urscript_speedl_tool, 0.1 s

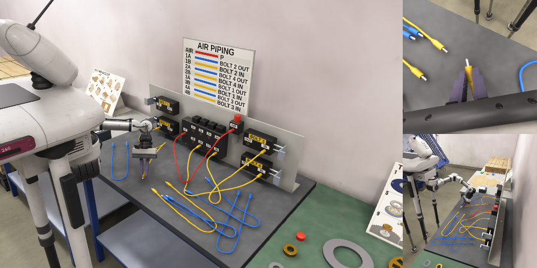R -243 813 1151, 0 86 -50, -100 0 0, 11. Base. Camera 1705, 2 46 89, 100 -4 0

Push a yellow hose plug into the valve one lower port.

speedl(in_tool([0.044, -0.108, -0.148, 0.66, -0.01, -1.15]), a=5)
rq_move(254)
set_base([0.000, 0.000, 0.00])
